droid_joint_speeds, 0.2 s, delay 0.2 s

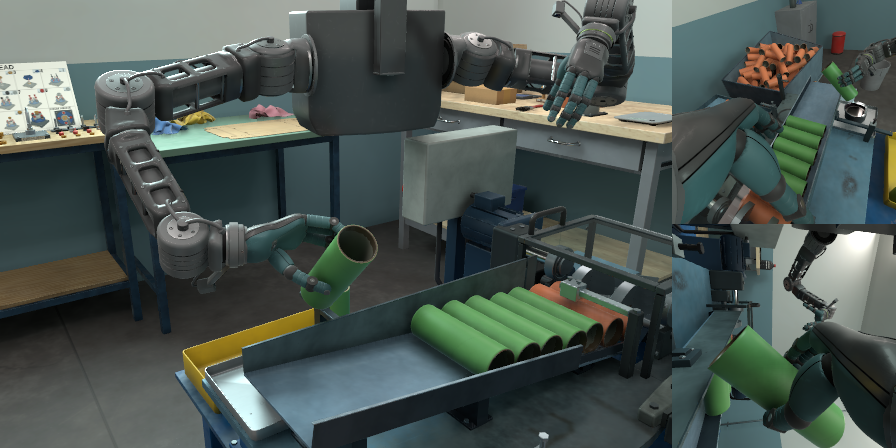R joints 71 71 -99 84 3 67 8, 531 -287 390, 61 68 -41, -54 74 40, 54, tips 15 10 125, 21 79 126, 4 80 125, -12 80 121. L joints 55 68 -32 126 101 -77 29, 410 184 578, -25 -32 -91, -84 54 4, 96, tips 15 12 123, 21 -106 124, 4 -106 125, -13 -107 122. Torso joints 304. Base. Camera 1274 -561 739, -88 33 -33, 35 94 -1

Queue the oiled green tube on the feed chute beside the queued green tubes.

[0.54, -0.85, -0.60, -0.38, -0.79, -0.37, 1.79, 0.60, 0.000, 0.000, 0.000, 0.000, 0.000, 0.000, 0.000, 0.000, 0.000, 0.000, 0.000, 0.000, 0.00, 0.00, 0.00, 0.00, 0.00, 0.00, 0.00, 0.00, 0.000, 0.000, 0.000, 0.000, 0.000, 0.000, 0.000, 0.000, 0.000, 0.000, 0.000, 0.000, -0.001, 0.000, 0.000, 0.00]
